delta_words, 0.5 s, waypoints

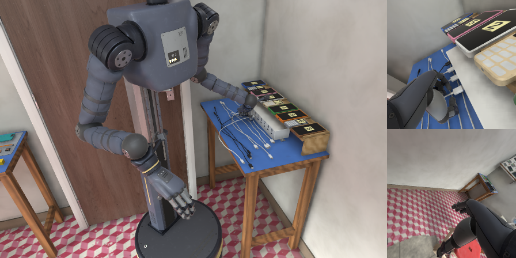R -89 621 548, 0 100 0, 88 0 -48, 96, tips 15 -12 123, 21 106 124, 4 106 125, -13 107 122, -28 104 102. L 292 814 1351, 19 98 10, 25 5 -97, 9, tips 17 -30 106, 17 -64 108, 7 -43 72, -10 -40 63, -22 -39 56. Base. Camera 830, -3 54 84, 100 5 0

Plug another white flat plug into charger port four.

R right 0t500500500i500500500m500500500r500500500l500500500 L right 1 tipaway 0 close 9t500496501i501510500m500500503r500500503l501500503 B500500500
